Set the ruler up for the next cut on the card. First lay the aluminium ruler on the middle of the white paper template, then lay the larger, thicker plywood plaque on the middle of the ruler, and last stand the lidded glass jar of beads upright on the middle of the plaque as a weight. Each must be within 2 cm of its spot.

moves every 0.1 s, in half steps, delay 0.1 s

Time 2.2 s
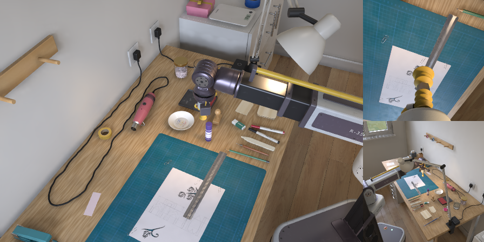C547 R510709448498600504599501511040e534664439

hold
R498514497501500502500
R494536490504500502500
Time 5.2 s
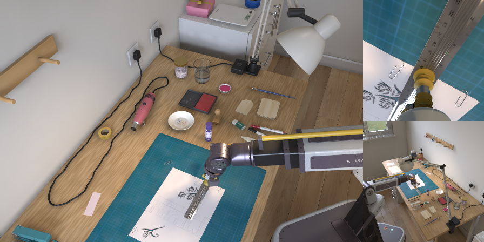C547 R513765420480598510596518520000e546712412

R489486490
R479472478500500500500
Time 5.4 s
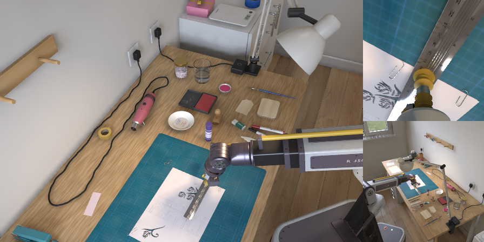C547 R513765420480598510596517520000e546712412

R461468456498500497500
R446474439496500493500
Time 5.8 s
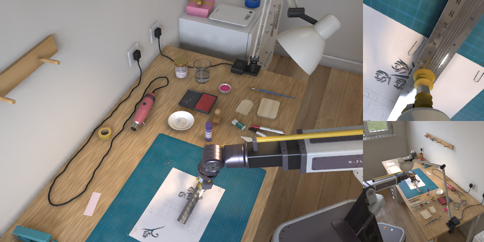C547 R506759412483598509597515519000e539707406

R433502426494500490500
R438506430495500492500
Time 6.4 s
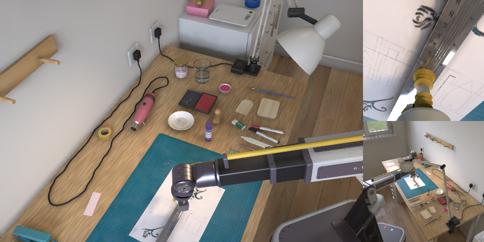C547 R489761393492600505598507519000e517709392

hold
hold
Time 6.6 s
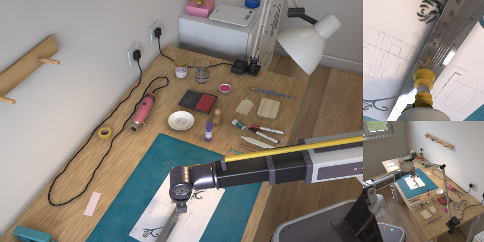C547 R488761392493600504598507519000e516709391

R498510501
R497518502
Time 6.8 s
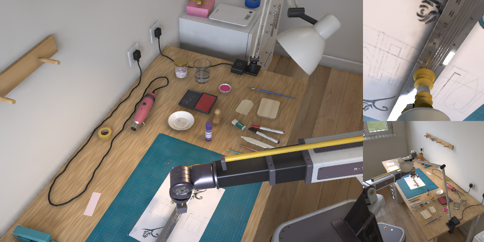C547 R488762392493600504598507519000e516709391

R497520502
R498514501
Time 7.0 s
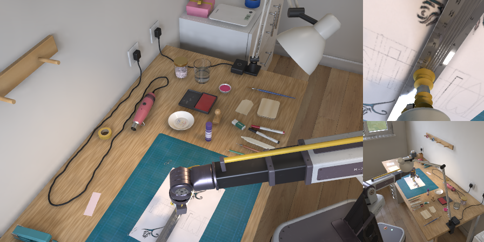C547 R488763392492600504598507519000e516710391

hold
hold
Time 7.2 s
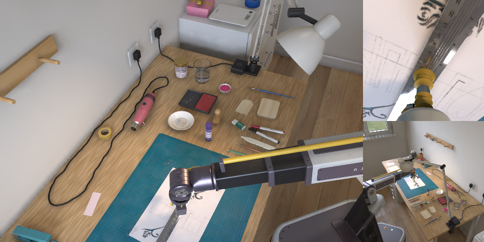C547 R488765392493600504598507519000e516712391

R500502500500500500530
hold
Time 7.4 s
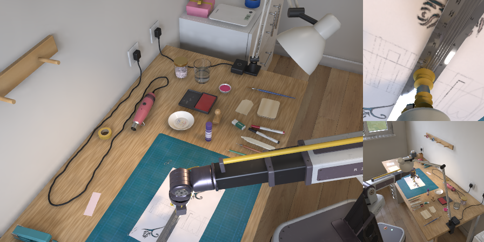C547 R488765392493600504598506519000e516712391

hold
hold
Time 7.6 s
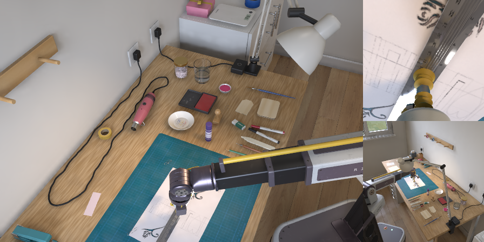C547 R488765392493600504598506519040e516712391

hold
hold
R500498500
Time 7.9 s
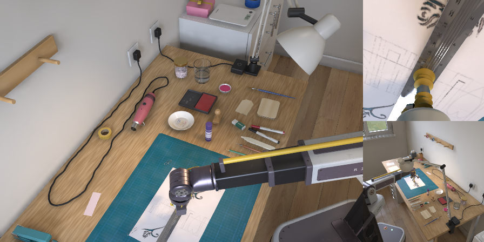C547 R488765392493600504598506519040e516712391

R505478504
R510456513500500504500
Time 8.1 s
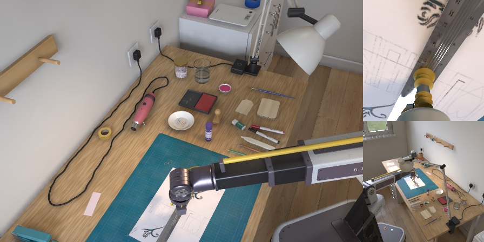C547 R488764392493600504598506519040e516712391

R528438537504502514500
R542436561508502524500
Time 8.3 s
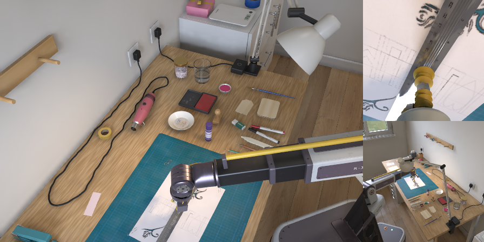C547 R489759394491599505598508519040e517708392

R557450580510504527500
R560464590508504528500
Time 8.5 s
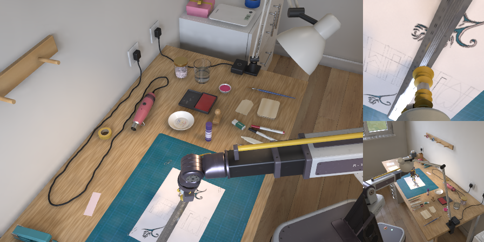C547 R494753401482598507597516518040e525703396

R564478595504504521500
R565484596501504513500
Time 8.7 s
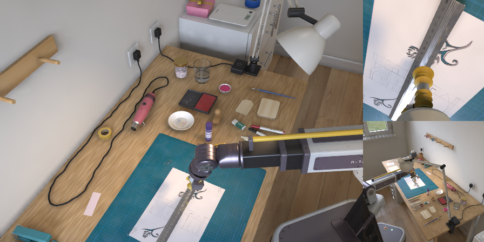C547 R500750410473596510595525517040e535701402

R566490595
R565492594501504502500
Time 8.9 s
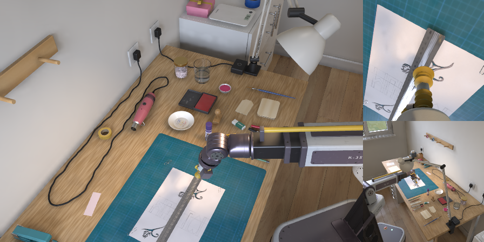C547 R506748420470595510595528516040e544699410

R567496593500506500500
R568496594502506499500
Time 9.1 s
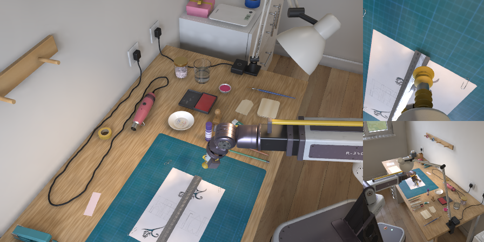C547 R513748429470595511595529515040e550699417

R570498593501506497500
R570498593
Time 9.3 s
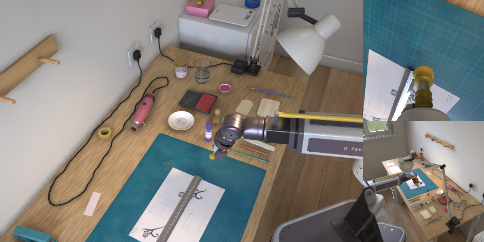C547 R520747439470595512595528513040e556698425

R571500592500506500500
R571500592500506500500
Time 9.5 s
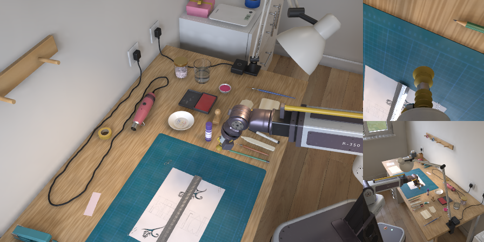C547 R527747448471595512595528512040e562698432

R572502589500506500500
R572502589500506500500
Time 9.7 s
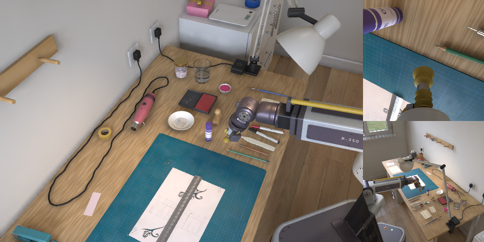C547 R536747460471595512596528509040e572698443

R574502588498506501500
R575502590
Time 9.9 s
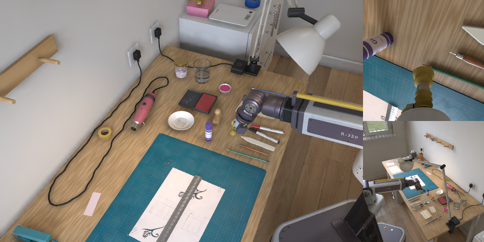C547 R543748469471595512596529507040e578698450

R575504587497504499500
R577504586499504498500
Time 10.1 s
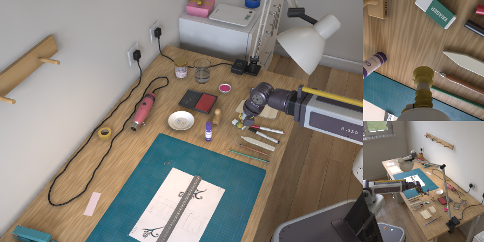C547 R549748476471595512596529506040e581698454

R579504585500506500500
R581504584500506500500
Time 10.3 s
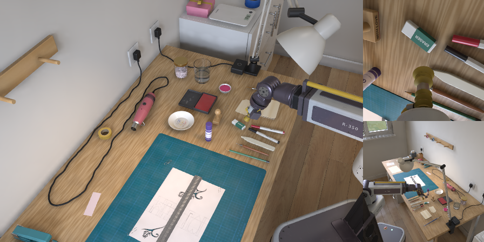C547 R556748484471595511596529504040e587699461

R581504581
R584504582501504497500
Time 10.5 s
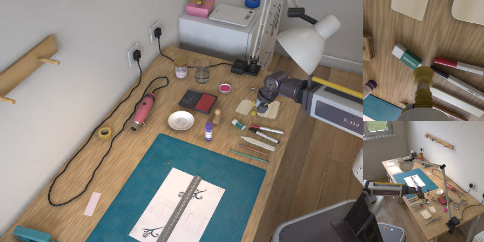C547 R567749495471595512596529502040e597699471

R581506577
R576510573502504499500
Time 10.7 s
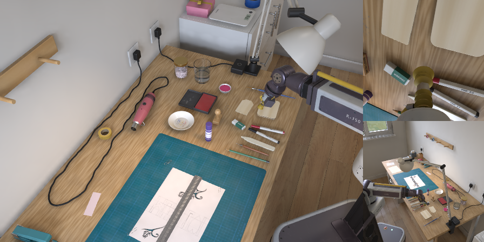C547 R573749501471595512596529501040e600699474

R562516558
R544520541503502501500
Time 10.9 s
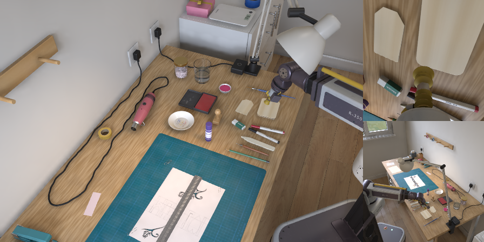C547 R580750508472595513596529500040e606700480

R523514521
hold
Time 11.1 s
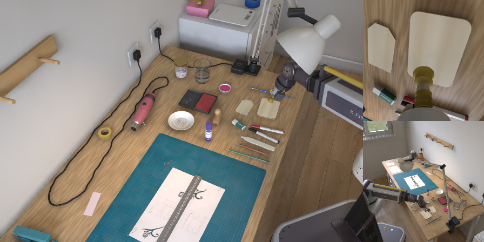C547 R584752512471595513596529500040e610702484

R500500500
hold
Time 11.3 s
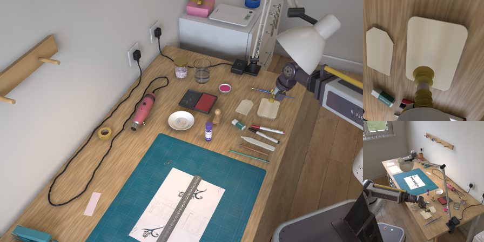C547 R584752512471595514596529500040e610702484

hold
R499520498497500492460
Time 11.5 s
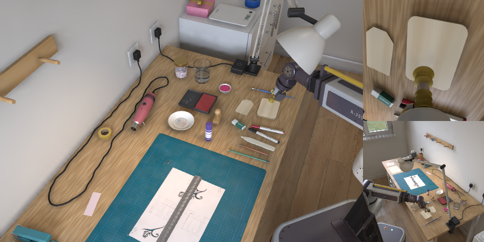C547 R584752512471595514596529500040e610702484

R500540496493500485500
R496552498493500485500
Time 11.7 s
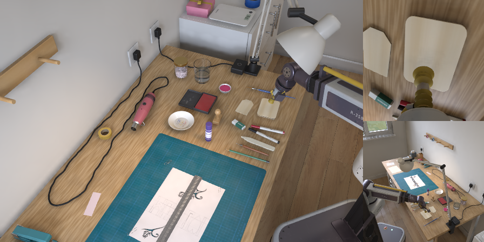C547 R584755512474596513597526500040e610703484

R496548500495500492500
R496536500
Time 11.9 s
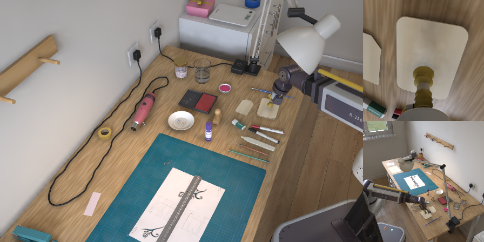C547 R584760512479597511598521499000e607707485

R497524502499502498500
hold
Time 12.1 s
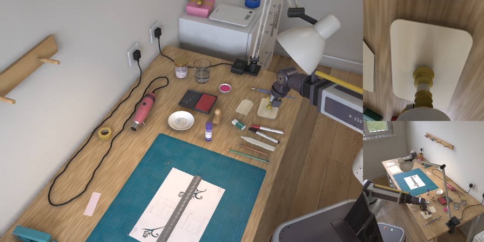C547 R583763512480597510598521499000e606710486

hold
hold
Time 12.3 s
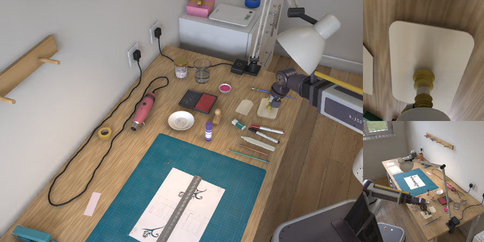C547 R583764512480598510598520498000e605711487

hold
hold
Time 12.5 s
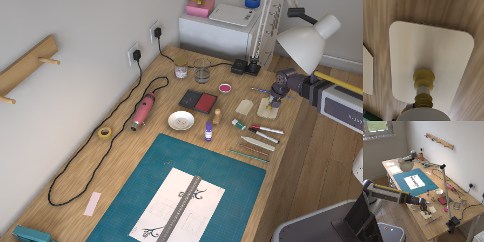C547 R583764512480598510598520498000e605711487

hold
R500502500496500490500
R500502500492500484500
